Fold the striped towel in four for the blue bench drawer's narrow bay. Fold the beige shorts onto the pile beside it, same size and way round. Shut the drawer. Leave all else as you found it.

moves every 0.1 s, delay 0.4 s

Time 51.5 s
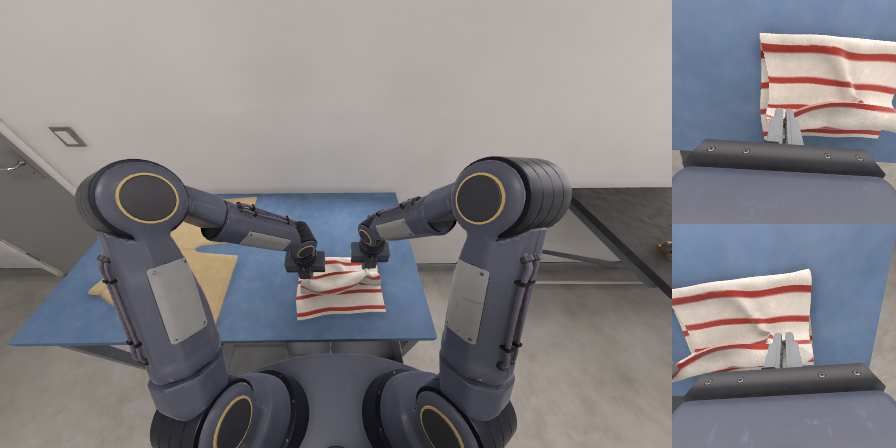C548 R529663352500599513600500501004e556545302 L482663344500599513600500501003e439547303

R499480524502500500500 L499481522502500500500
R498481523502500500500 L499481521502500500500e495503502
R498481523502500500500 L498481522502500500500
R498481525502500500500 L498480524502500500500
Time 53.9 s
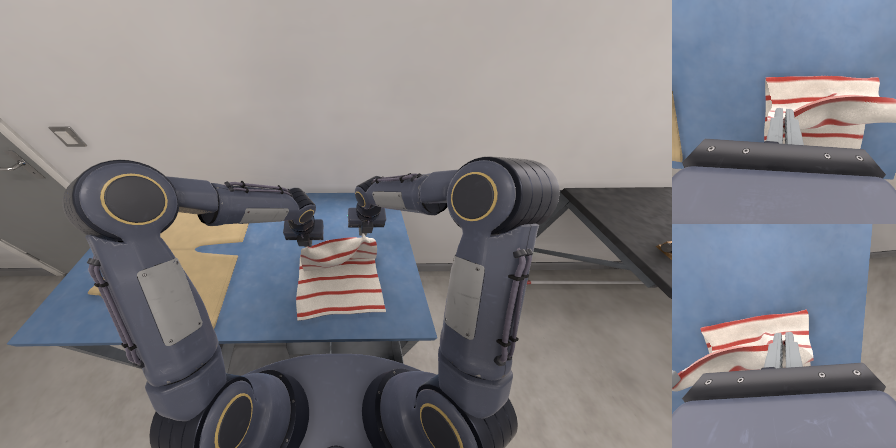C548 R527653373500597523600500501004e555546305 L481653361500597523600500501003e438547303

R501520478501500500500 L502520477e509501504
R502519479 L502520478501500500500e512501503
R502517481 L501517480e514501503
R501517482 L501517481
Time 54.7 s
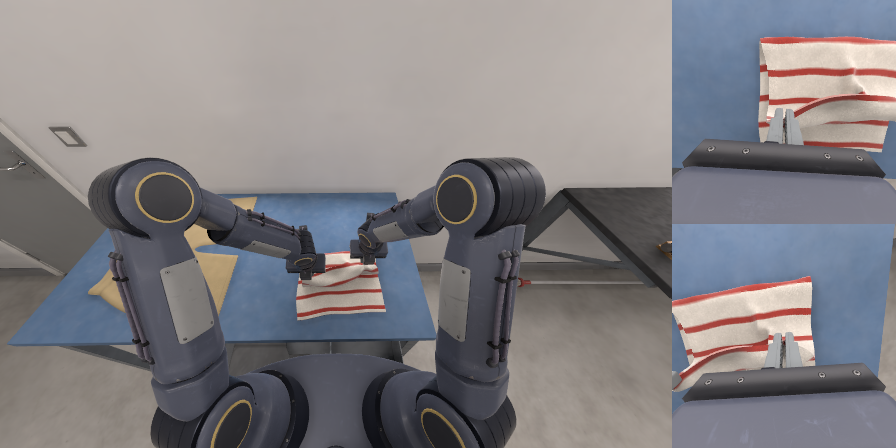C548 R528669356500597524600500501004e549546304 L482669344500597524600500501003e446547305

R501515485501500500500 L501515484
R501514486 L501514485501500500500
R500508491 L500508491
R500502496 L500503496
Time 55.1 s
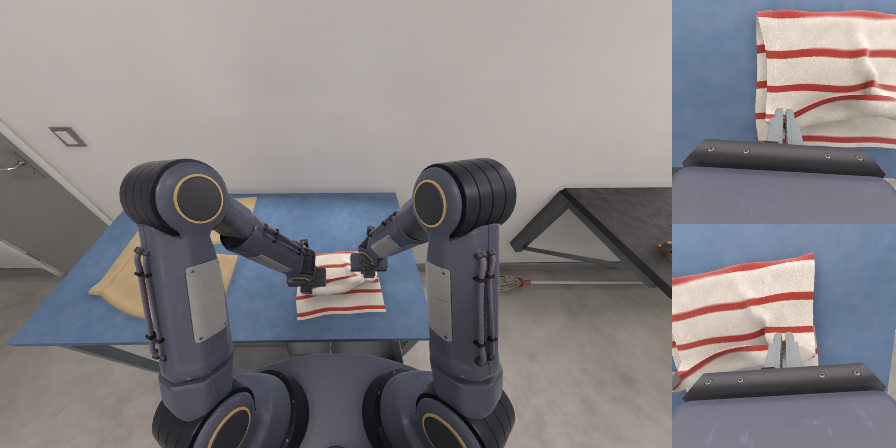C548 R529676350500597525600500501004e541548305 L482676337500597525600500501003e455548306

hold
hold
hold
R500499496 L501499495
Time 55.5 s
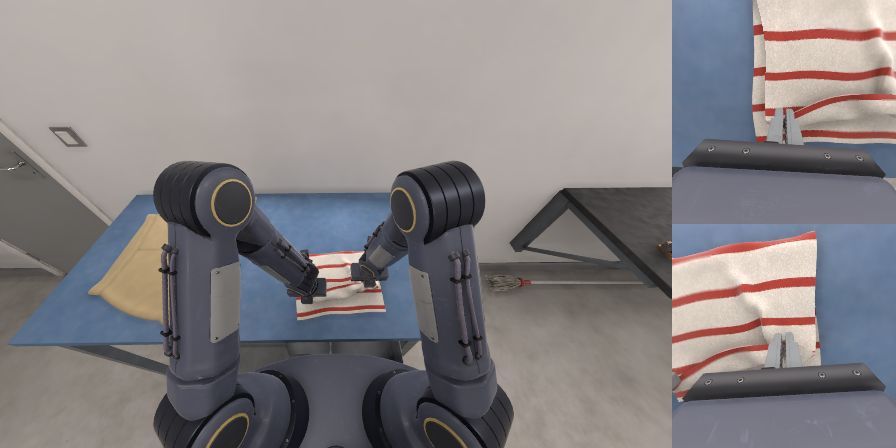C548 R529680346500597526600500501004e535550306 L483680333500597526600500501003e462549307

R500500493 L501499492
R500500493 L500499491
R500499495500500500526 L499499494500500500527
R500499497
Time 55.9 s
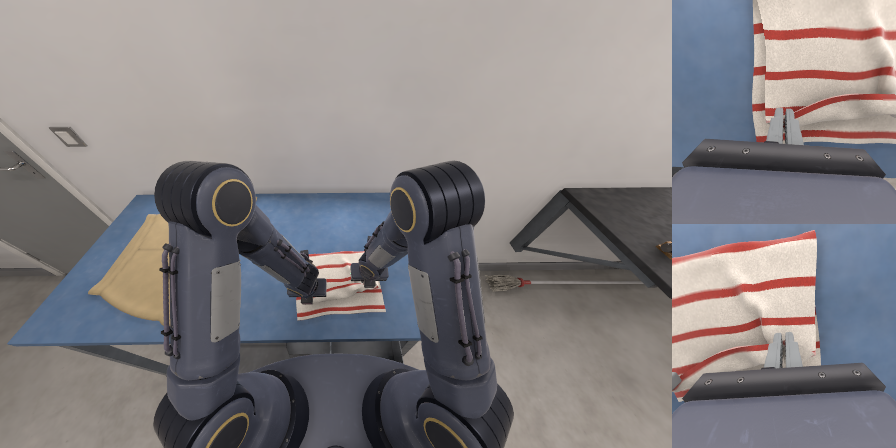C548 R529680345500597526600500501004e535549305 L483680333500597526600500501003e462549306

L500500498
hold
hold
hold
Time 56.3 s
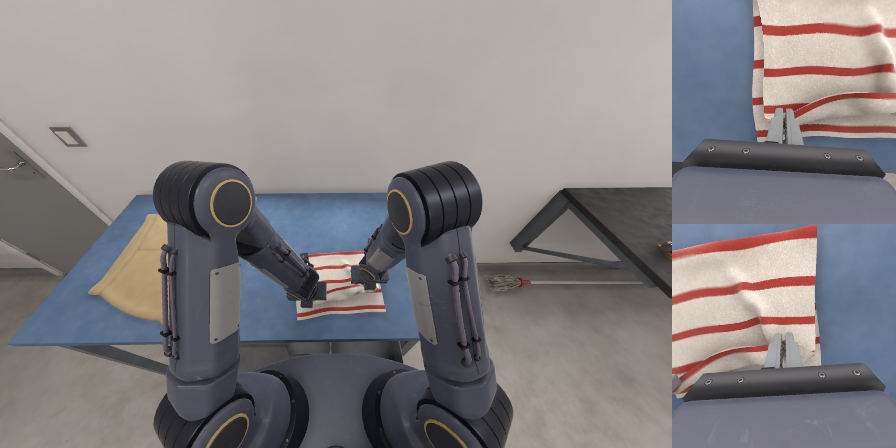C548 R529680344500597526600500501004e534549304 L483680331500597526600500501003e462549306

hold
hold
hold
hold
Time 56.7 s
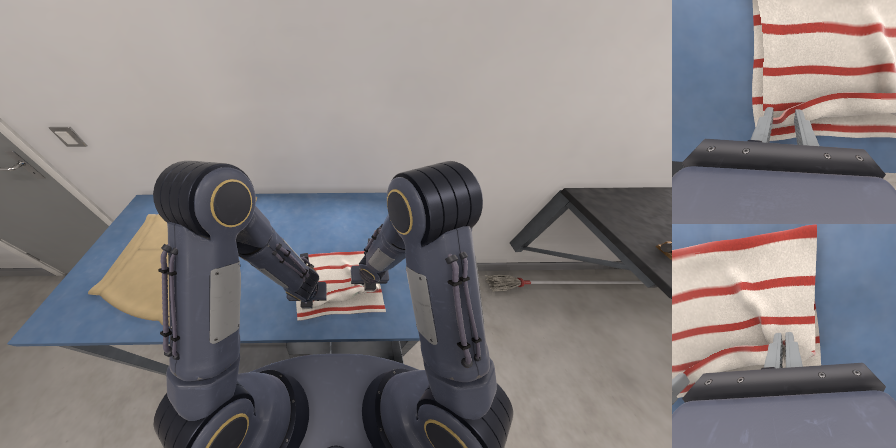C548 R529680344500597526600500501004e534549304 L483680330500597526600500501030e462549306

hold
hold
hold
R500500498499500500500 L500500498499500500500
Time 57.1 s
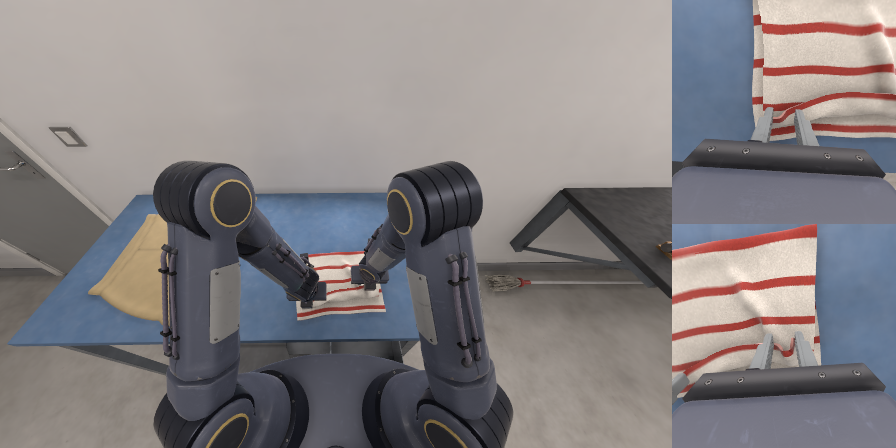C548 R529680344500597526600500501030e534549304 L483680330500597526600500501030e462549306

hold
R500499498
R500499497499500500500 L500499498499500500500
R501499494497500500500 L500499496497500500500
R501500491496500500500 L500500494496500500500
R501500487496500500500 L500500492496500500500
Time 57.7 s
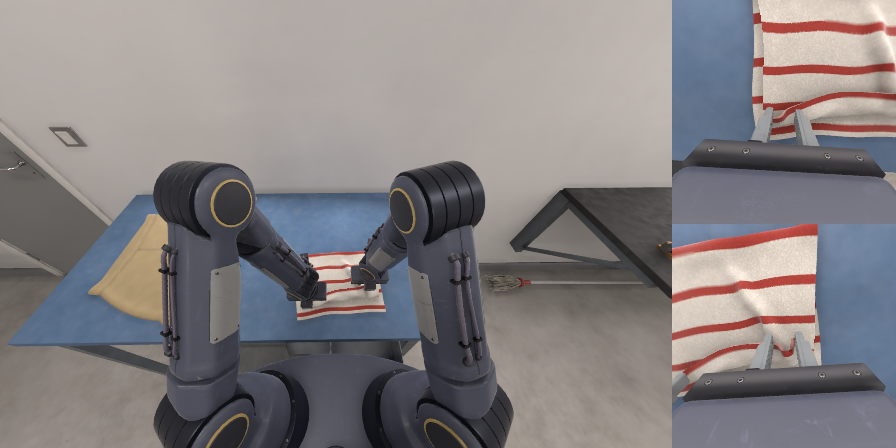C548 R529680343499597525600500501030e535549305 L483680330500597525600500501030e462549306

R501500484496500499500 L500500490496500500500
R501500482495500500500 L499500489495500500500
R502500483495500500500 L499500490495500500500
R502500485495500500500 L500500492495500500500
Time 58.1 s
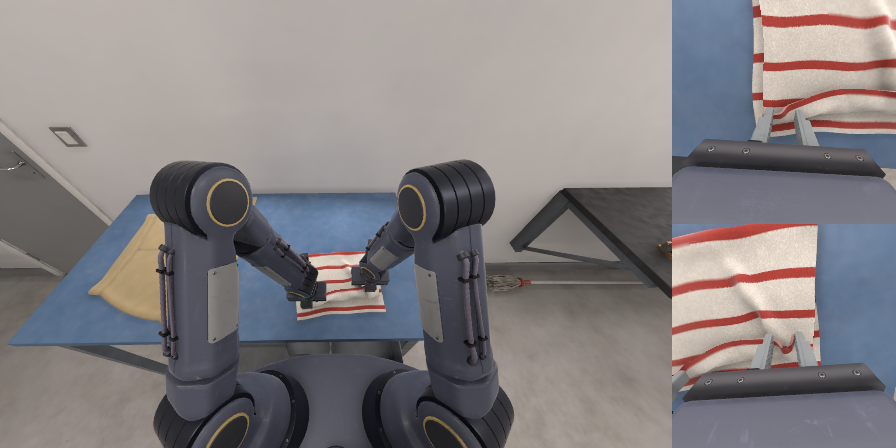C548 R529680340500598520600500501030e539548305 L483680328500598520600500501030e460549306

R501499488495500500500 L500500494496500500500
R501497491 L499498496497500499500
R502495494498500500500 L499495498498500500500
R501491496 L499490498
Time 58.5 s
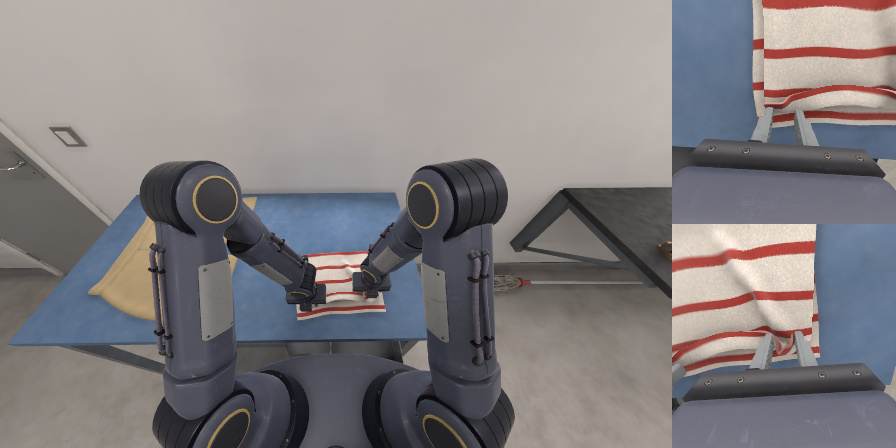C548 R530681333500599513600500501030e542548305 L482680324500599513600500501030e456549308

R501487497499500500500 L499487499499500500500
R501483496499500500500e519492490 L499483499498500500500
R502481497 L499481500
R502478498499500500500 L499478501499500500500
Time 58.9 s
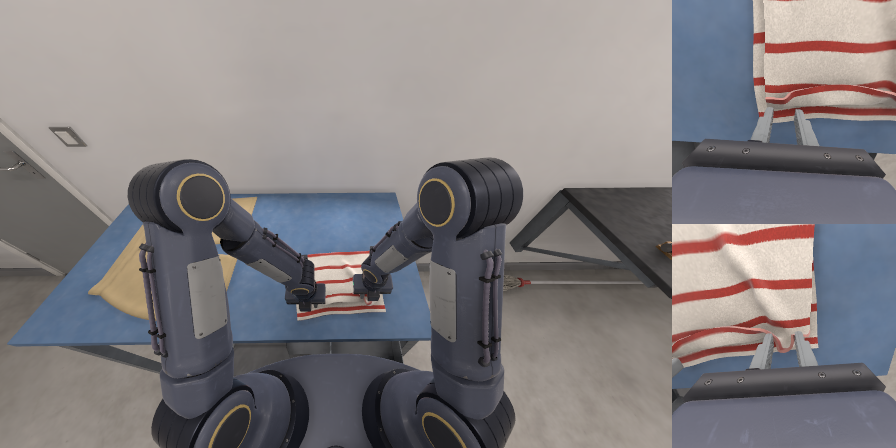C548 R531679331500600510600500501030e546546304 L482679324500600510600500501030e451549307

R502478498498500500500 L499479501499500500500
R502486499 L499486501
hold
hold
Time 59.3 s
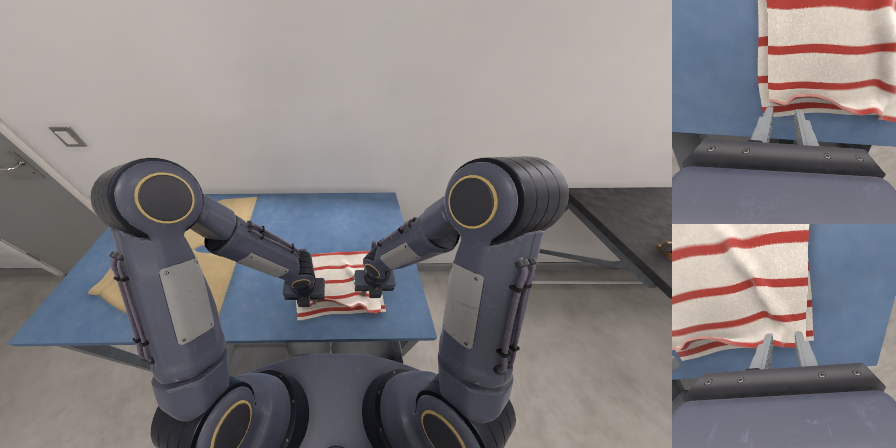C548 R531671330500600508600500501030e553542298 L482671324500600508600500501030e443546303

L500500499
R500499499
hold
R501504500500500500495 L500504500500500500495
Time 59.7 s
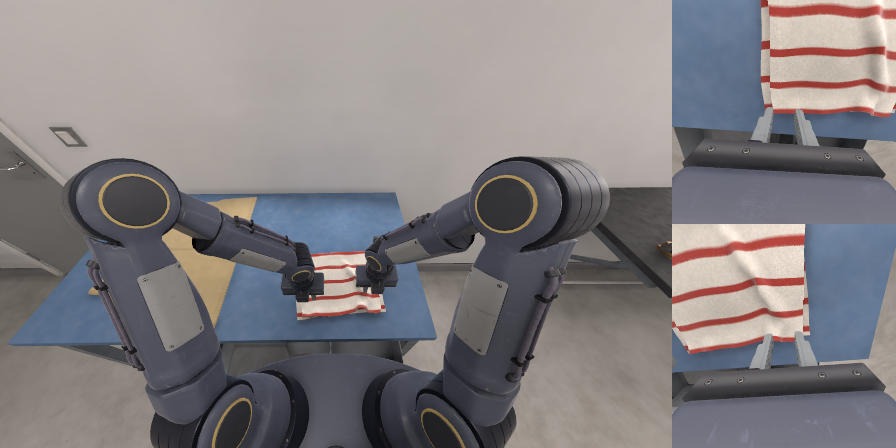C548 R532668330500600507600500501030e557541296 L481667324500600507600500501030e441545301

R503512502499500500500 L500512503499500500500
R505518504498500500490 L500519506498500500490
R505519505 L500519506
R505518503499500500492 L500517505498500500490
R504517503498500500500 L501516504
R504515503498500500495 L500516503498500500495
